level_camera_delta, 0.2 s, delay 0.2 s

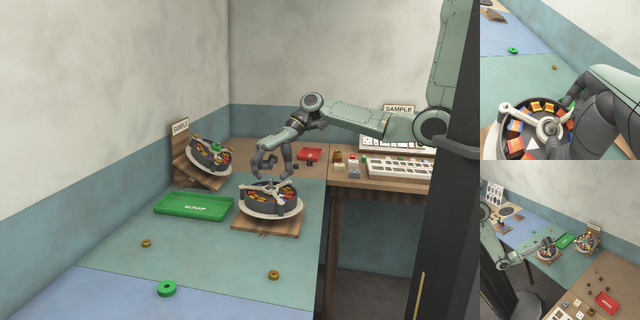R 92 378 945, -9 97 -22, -96 -15 -23, 36, tips 20 18 136, 20 94 138, 8 52 90, -14 48 79. Base. Camera 512, 0 32 95, 100 0 0

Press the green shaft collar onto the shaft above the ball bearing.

R500497500500500500503t501496504i500505505m499500508r500500500
